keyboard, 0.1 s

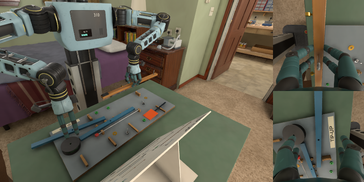R -271 426 404, 0 100 0, -55 0 84, 112, tips 19 -66 131, 19 64 132, -19 64 132, -19 -64 132. L -9 431 761, -1 100 0, 68 0 -73, 18, tips 19 17 131, 19 -17 131, -19 -17 130, -19 17 131. Base. Camera 1274, 2 54 84, 100 -3 0

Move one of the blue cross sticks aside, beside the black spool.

R> d1 r1 w2 e1 x1 thumb 0 6 0 index 0 -6 0 middle 0 -6 0 ring 0 6 0 L> x15
